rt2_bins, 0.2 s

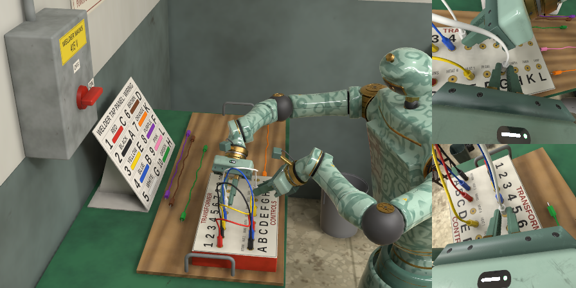R 676 27 100, 33 64 -69, 89 -45 1, 14. L 573 -1 104, 61 -49 -63, -62 -78 0, 14. Base. Camera 971 1300 993, -18 -86 -48, -98 20 1

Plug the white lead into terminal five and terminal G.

0 128 128 123 128 128 128 255 128 128 124 128 128 128 255 128 128 128
